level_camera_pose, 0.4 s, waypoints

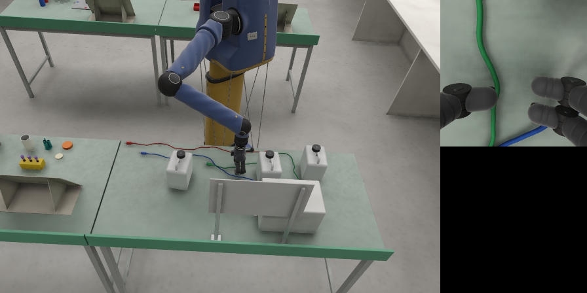R 182 1556 1304, 0 100 -1, 17 -1 -98, 31, tips 0 -27 159, 15 26 160, -15 26 160. Base. Camera 1577, 4 73 69, 100 -5 0
R545889576500600499517499402031t500500500i500500500m500500500 B500500500

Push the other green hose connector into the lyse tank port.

R527877580495600500508501400031m500501500
